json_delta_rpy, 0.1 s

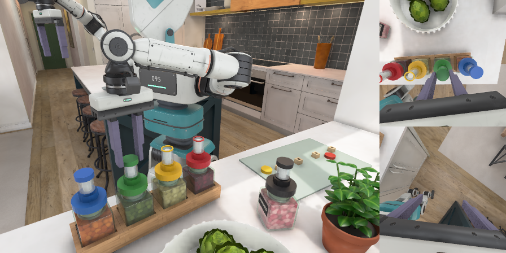R 340 -379 408, 0 0 -100, 0 -100 0, 128. L 543 251 213, 1 0 -100, 95 -30 1, 41. Base. Camera 865 639 500, -77 -51 -39, -55 84 0

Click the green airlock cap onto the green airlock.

{"left": {"position": {"x": 0.1, "y": 0.0, "z": 6.0}, "rotation": {"roll": -0.2, "pitch": 0.4, "yaw": 0.1}, "grip": 0.42}}
